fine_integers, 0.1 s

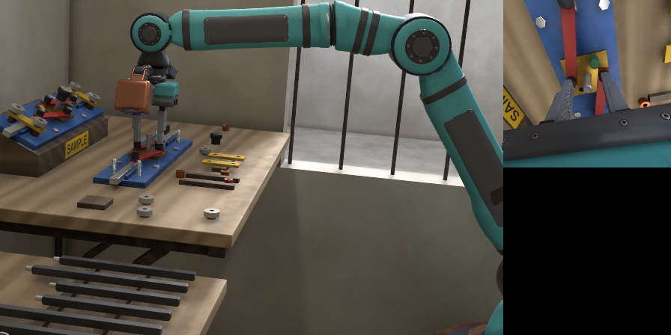R 902 193 55, 0 1 -100, -99 -10 0, 40. Camera 251 1839 447, 24 -94 -24, -96 -26 7
90239,19327,5532,-23289,21033,98,3992

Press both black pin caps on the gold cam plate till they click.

90303,19290,5182,-23283,21064,69,3971
